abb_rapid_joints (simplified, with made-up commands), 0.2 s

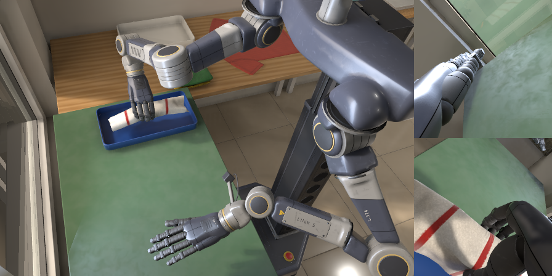R joints -12 84 109 80 -75 -107 -162, 432 -282 930, 0 4 -100, -2 100 4, 58, tips 16 5 124, 21 78 125, 4 78 125, -13 77 122, -28 74 109. L joints 94 51 -123 123 -5 -51 58, 442 225 938, 34 0 -94, -94 1 -34, 29, tips 56 -104 75, 27 -143 97, 5 -153 102, -17 -145 97, -40 -123 85. Torso joints 641. Base. Camera 541 540 1791, -24 -58 -78, -94 33 5
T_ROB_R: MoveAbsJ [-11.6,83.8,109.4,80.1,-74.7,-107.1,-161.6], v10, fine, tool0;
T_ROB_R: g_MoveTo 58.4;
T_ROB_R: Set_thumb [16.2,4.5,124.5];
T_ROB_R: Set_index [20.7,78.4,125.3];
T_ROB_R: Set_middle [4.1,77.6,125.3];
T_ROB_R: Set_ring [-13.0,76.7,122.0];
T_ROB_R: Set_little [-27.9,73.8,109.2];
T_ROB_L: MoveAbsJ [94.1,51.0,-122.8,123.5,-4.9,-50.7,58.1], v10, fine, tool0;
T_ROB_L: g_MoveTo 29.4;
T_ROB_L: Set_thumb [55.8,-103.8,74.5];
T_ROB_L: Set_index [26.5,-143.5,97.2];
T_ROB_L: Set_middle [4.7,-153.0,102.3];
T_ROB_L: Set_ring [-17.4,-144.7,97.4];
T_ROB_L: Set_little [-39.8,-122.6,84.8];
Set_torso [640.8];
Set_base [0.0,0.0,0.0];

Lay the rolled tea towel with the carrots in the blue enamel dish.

T_ROB_R: MoveAbsJ [-11.6,84.3,109.5,80.0,-75.4,-107.0,-161.4], v10, fine, tool0;
T_ROB_R: g_MoveTo 44.0;
T_ROB_R: Set_thumb [15.8,20.1,123.8];
T_ROB_R: Set_index [20.7,71.8,124.4];
T_ROB_R: Set_middle [4.2,73.4,124.7];
T_ROB_R: Set_ring [-12.9,74.5,121.8];
T_ROB_R: Set_little [-27.8,74.3,109.2];
T_ROB_L: MoveAbsJ [94.0,51.1,-122.5,123.7,-4.6,-50.9,58.0], v10, fine, tool0;
T_ROB_L: g_MoveTo 29.7;
T_ROB_L: Set_thumb [56.2,-103.3,75.1];
T_ROB_L: Set_middle [4.8,-153.1,102.3];
T_ROB_L: Set_ring [-17.2,-144.4,97.9];
Set_torso [639.4];
Set_base [0.2,0.0,0.0];
